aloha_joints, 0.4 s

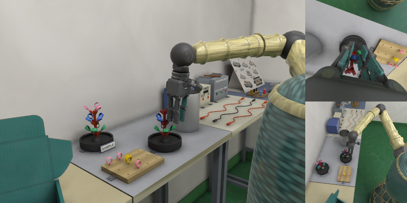R joints 132 59 63 128 107 83 -116, 576 -238 958, 11 1 -99, 1 100 1, 22. Torso joints 472. Camera 41 515 1261, 63 -73 -26, -76 -65 -2
[2.305, 1.033, 1.108, 2.226, 1.868, 1.444, -2.024, 0.19, 0.472]

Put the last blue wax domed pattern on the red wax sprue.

[2.292, 1.026, 1.100, 2.217, 1.854, 1.432, -2.028, 0.18, 0.472]
